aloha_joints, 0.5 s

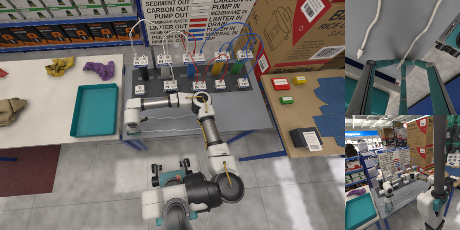R joints 90 5 -91 92 -99 76 94, 439 209 771, 3 20 -98, -99 12 0, 6, tips 0 -13 198, 4 6 197, -4 6 197. Torso joints 241. Base. Camera 157 -11 1738, 35 -6 -93, -16 -99 0
[1.576, 0.093, -1.596, 1.613, -1.731, 1.335, 1.643, 0.04, 0.000, -0.013, 0.198, 0.004, 0.006, 0.197, -0.004, 0.006, 0.197, 0.241, 0.000, 0.000, 0.000]

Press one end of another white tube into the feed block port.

[1.393, 0.390, -1.529, 1.859, -1.884, 0.947, 1.583, 0.05, 0.000, 0.006, 0.191, -0.012, -0.007, 0.189, 0.012, -0.007, 0.189, 0.241, 0.000, 0.000, 0.000]
